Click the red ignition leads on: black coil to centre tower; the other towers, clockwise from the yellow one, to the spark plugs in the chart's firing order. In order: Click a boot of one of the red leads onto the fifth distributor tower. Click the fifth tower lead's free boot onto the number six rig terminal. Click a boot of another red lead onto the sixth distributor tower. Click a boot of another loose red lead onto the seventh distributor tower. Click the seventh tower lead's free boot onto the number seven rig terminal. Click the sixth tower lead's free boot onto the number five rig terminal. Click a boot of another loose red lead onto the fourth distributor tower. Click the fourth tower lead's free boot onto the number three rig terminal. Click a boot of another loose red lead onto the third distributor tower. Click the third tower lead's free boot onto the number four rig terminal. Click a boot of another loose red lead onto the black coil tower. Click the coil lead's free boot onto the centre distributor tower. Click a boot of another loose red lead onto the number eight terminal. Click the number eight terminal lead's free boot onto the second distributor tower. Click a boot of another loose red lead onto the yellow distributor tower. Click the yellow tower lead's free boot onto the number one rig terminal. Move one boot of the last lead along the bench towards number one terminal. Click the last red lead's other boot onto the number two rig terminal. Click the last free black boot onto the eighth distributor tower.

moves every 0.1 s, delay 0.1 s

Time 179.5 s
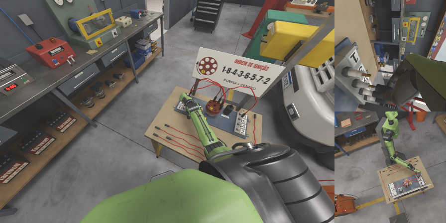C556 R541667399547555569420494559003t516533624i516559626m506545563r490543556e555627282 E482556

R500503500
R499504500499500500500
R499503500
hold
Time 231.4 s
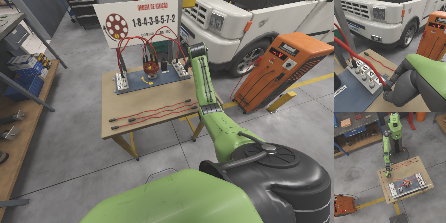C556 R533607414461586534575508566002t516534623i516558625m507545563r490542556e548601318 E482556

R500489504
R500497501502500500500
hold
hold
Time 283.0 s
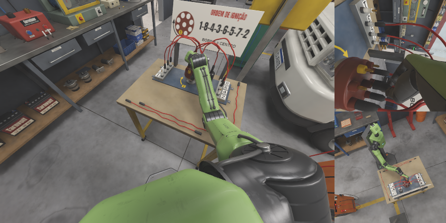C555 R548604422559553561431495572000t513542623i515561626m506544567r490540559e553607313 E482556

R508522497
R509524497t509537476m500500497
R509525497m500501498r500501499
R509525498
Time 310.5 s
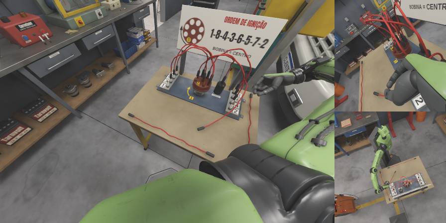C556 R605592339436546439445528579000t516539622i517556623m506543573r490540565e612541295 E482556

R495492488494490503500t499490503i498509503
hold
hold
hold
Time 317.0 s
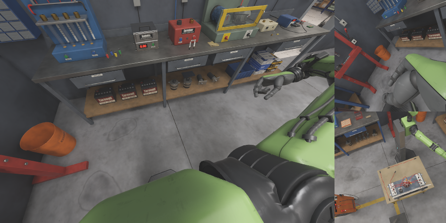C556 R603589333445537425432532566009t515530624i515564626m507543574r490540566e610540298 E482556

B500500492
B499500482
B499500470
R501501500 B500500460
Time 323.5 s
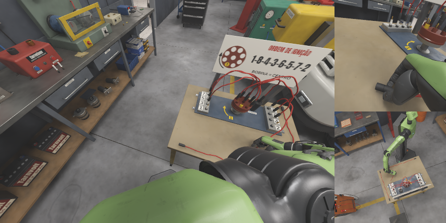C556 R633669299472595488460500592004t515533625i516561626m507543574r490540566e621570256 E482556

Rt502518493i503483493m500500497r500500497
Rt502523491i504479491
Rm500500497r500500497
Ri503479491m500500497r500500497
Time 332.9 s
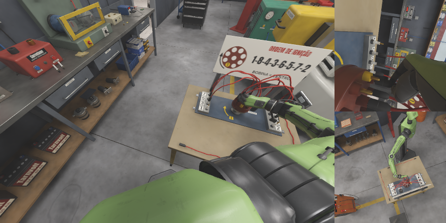C555 R621632370499544590400495502000t506553616i515561626m506545563r490543556e619573274 E482556

R508512494t514524485
R506509494498499499500t512513493i507464481m500500502r500499502
R504506494498498499500t509490504i502487495m500497505r500498506
R502504494499497499500t508474508i500506500m500499507r500498507
R501502494499497499500t509472507i500510500m500499509r500498507
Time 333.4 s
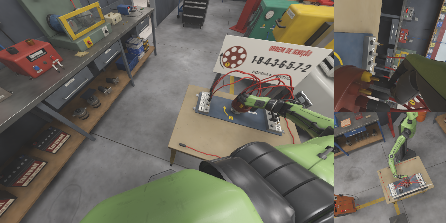C556 R620632369497545589400495500000t508546619i515561625m506543566r490541560e619572273 E482556

R499499496500497499500t507476504i500509500r500499505
R498496498t502491501i500505499r500500503
R497496499500498499500i499502500m500500502
R497496500500498500500i500499500m500500501
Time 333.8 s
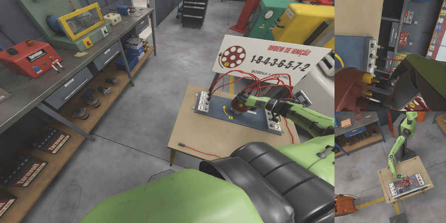C556 R619631368495545589400496496019t517524624i515572625m506543574r490540566e618571274 E482556

R497496500500497500500t498498500
R497496500i500498500
Rt499501500
R499499499i500499500
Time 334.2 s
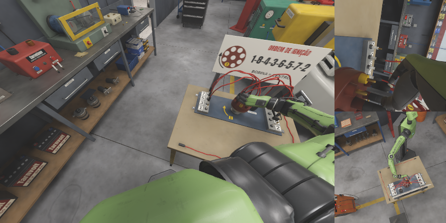C556 R618630368492545589400496493020t515522624i515571625m506543574r490540566e618570274 E482556

Rt500502500
R500500499500500500500
Rt500505500i500496500
R499500499t500512500i500488500
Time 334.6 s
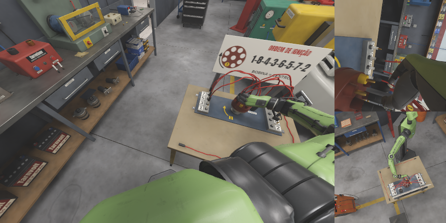C556 R618630368492546589400496493018t515524625i515570625m506543574r490540566e618570274 E482556

R499501498500499500500t501510498i501491498m500500499r500500499
Rt500502500i500497500m500501500r500500499
Rt500501500i501496500r499500500
Rt500497501i500499501r500500501
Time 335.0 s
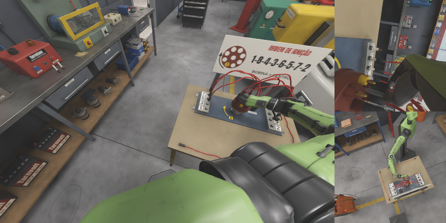C556 R618630367491546589400496492006t515532624i516562625m506544574r490540566e618570274 E482556

Ri500495500
R500500500i500495500
Rt500499500i500495500
Rt502519494i503484493m500499499r500500498
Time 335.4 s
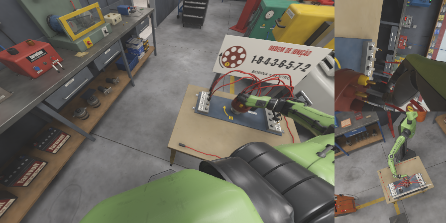C556 R618630367491545589400496492006t515530625i516558626m506544574r490540567e618570274 E482556

Rt504536484i507469482m500500497r500500497
Rt506545474i510460470r500500497
Ri509460472m500500497r500500497
R500502500500501500500t507543475m500500497r500500497
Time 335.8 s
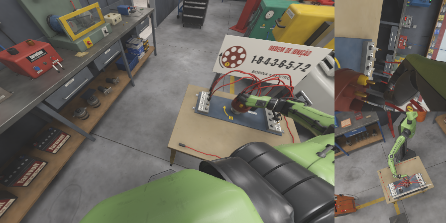C556 R618630367491545589400496492000t515535623i516555625m506544572r490540564e619570274 E482556

R500503500m500500497r500500497
R501505500500502500500t507542475i510458471m500500497r500500497
R501507500500503500500
R503509500499503500500i510456471m500500497r500501497
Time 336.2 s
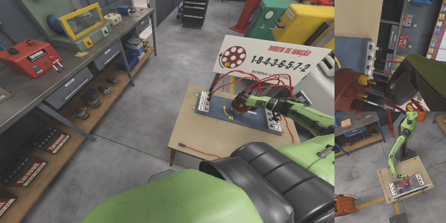C555 R618630368492545589400496494000t514538623i516558625m507544568r490540560e619570275 E482556

R505510500499504500500
R507512501499504500500
R509513501499505500500t509537477i511452469m500500497r500501499
R509513501499505499500
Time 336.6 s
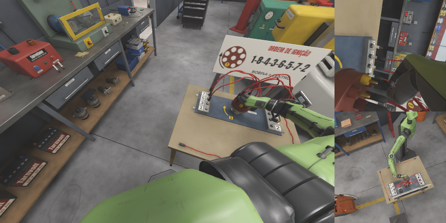C555 R620631369495545589400495497000t512544621i515564626m507544565r490541557e619571275 E482556

R509514500499505499500
Rt509531480m500501499r500501499
R506513500
hold
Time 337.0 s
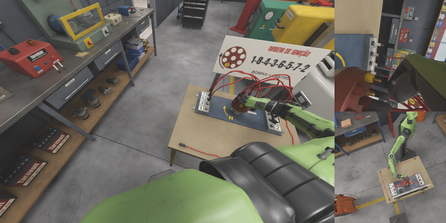C555 R621633369499544590400495501000t512550619i514569627m507545563r490543556e619573274 E482556

hold
R502508500498500499500t508526483
R501505500498498499500t507516491i509455479m500500502r500499502
R499503500499497499500t504494502i504478494m500499506r500498506
R498502500499498499500t503479505i501497498m500497508r500498506
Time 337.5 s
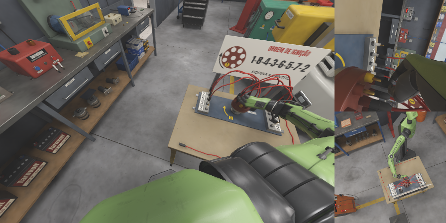C555 R621632369497545589400495500000t512549619i514569627m507545563r490543556e618573274 E482556

R499502499499499498500t502478505i500501499m499499508r500499506
R501501497499498499500t502479504i500503499r500499505
R502495489499494500500t500492501m500501503
R503491480497490500500t500499500m500500502r500500502
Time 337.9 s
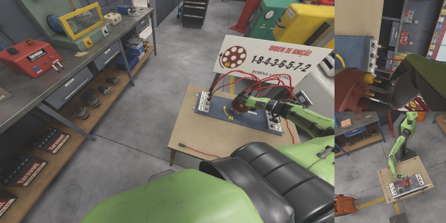C556 R620633368496545589400496497011t515529624i515568626m506543572r490540563e618572273 E482556

R505491477491490502500i500499500
R505494477485493503500
R504496480482497504500t500501500
R502499484480500504500
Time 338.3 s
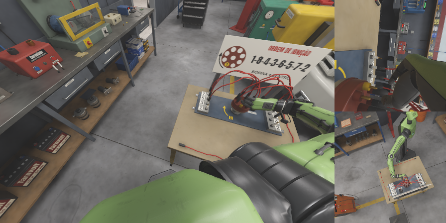C556 R621630359483555582401492486016t515525625i515568625m506543574r490540566e619566275 E482556

R495506487479503504500
R486516489480505504500
R475527492482508503500
R466534495485510503500t500501500
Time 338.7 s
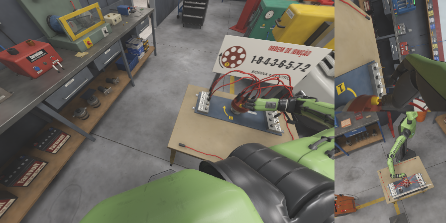C556 R620632353481573566402483491015t515526625i515568625m506543574r490540566e619560277 E482556

R459536495488511502500t500508498i501493498m500500499r500500499
R454535494491511501500t500502500i500497500m500500501r499500500
R450532491492512501500t501513497i502488497m500500499r500500499
R447528488493512501500t499499501i499501501m500501501r500500501
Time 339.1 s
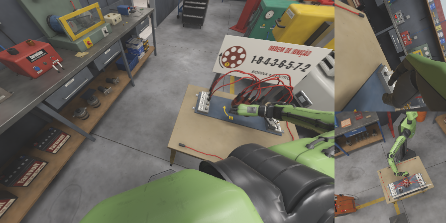C556 R603648349488585551403480511008t515530624i516564624m506543573r490540566e620562275 E482556

R447522486494512501500t500506499i500495499m500501500r501500500
R449515485494512501500t501516494i502485494m500500497r500500497
R456509484495510501500t500496501i500502501m500500501r500500501
R465504486496508501500m500500501r500500501
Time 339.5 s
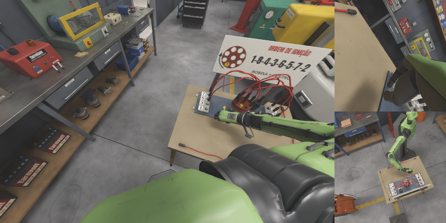C556 R582658344495590544407480530000t516539622i516556623m506544573r490540565e620566270 E482556

R480501491i498510503
R493500496499502500500
hold
hold
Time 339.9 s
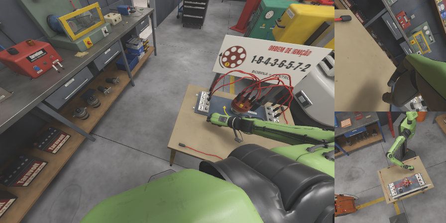C556 R572659340498591541410481538009t515530625i515563625m506544574r490540566e620568268 E482556

B500500499
R500499500 B500500490
B500500475
B500500465
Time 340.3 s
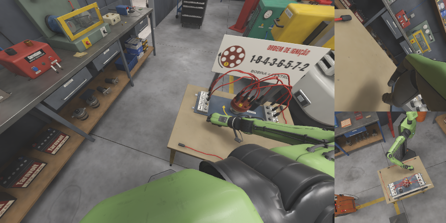C556 R572659340498591541410481538009t515529625i515563625m506544574r490540566e620568268 E482556

R501500499 B500500470
B500500484
B497500488
B493500478
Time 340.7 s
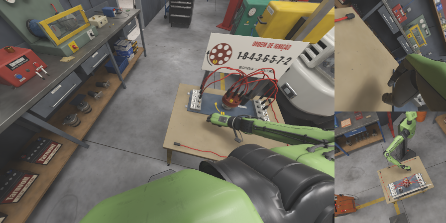C555 R572659340498591541410481538009t515529625i515563625m506544574r490540566e620568268 E482556

B488500460
R502499497 B484501445
B481501435
B479501429
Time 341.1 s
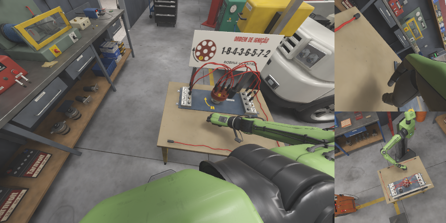C556 R572659339498591541410481539009t515529625i515563625m506544574r490540566e620568267 E482556

B479501428
R499500500 B480501429
B482501436
B484501446
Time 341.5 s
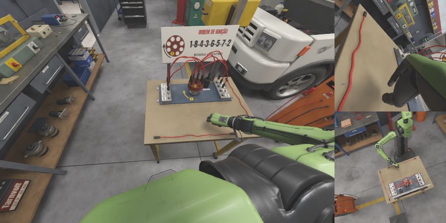C556 R572659340498591541410481538009t515529625i515563625m506544574r490540566e619568272 E482556

B488501459
B492500475
R498499501
hold
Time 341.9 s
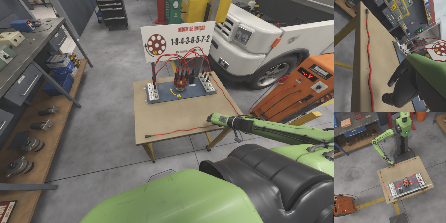C555 R572659340498591541410481538009t515529625i515563625m506544574r490540566e620568269 E482556

hold
hold
hold
R506502506500508497500
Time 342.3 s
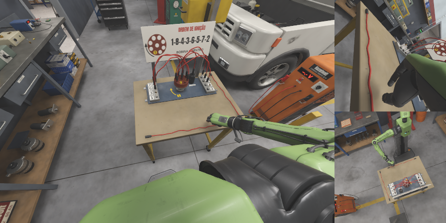C556 R572659340498591541410481538009t515529625i515563625m506544574r490540566e620568267 E482556

R511505512500516494500
R515505515500522493500
R518504514500524492500
R519503511500525493500
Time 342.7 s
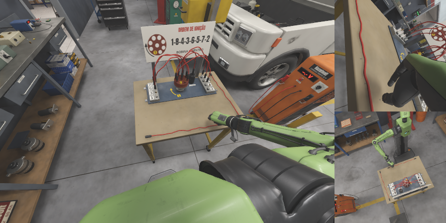C556 R578661344515591539420488559009t515529625i515563625m506544574r490540566e620571265 E482556

R518502507500524493500
R518501504499523494500
R517500501499523494500
R516498499499522495500
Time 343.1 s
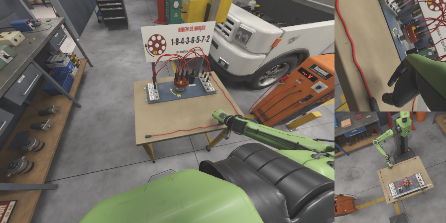C556 R587662346535589529444495583009t515529625i515563625m506544574r490540566e618578262 E482556

R514498496499521495500
R512498495499519496500
R510498494499516496500
R508497494499513497500
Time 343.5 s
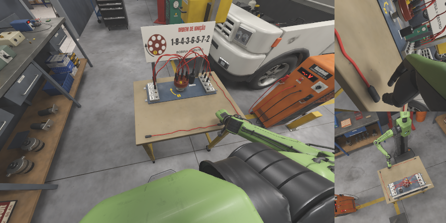C556 R593661344547587516470499595009t515529625i515563625m506544574r490540566e616584260 E482556

R506497495499511498500
R503499497
hold
hold
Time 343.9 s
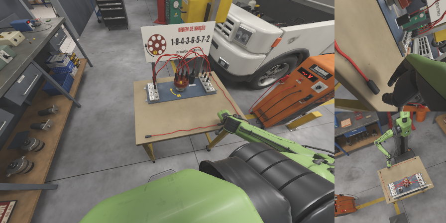C556 R595660342551586509482501598009t515529625i515563625m506544574r490540566e614587259 E482556

hold
R493507499500500502500t500498500i500503500
R487514498500500505500
R488516498500500505500
R494515499500500504500
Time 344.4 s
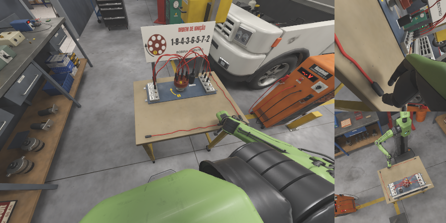C556 R593662342549587508482500598011t515528625i515565625m506544574r490540566e612592256 E482556

R498513500
R499511500500500502500
hold
hold
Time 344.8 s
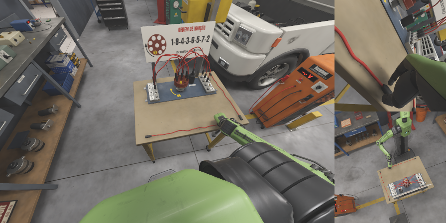C556 R591668341545589508482500598013t515527625i515566625m506544574r490540566e608597254 E482556

R500500500
Rt500507500i500496501
hold
Rt500506500i500495500
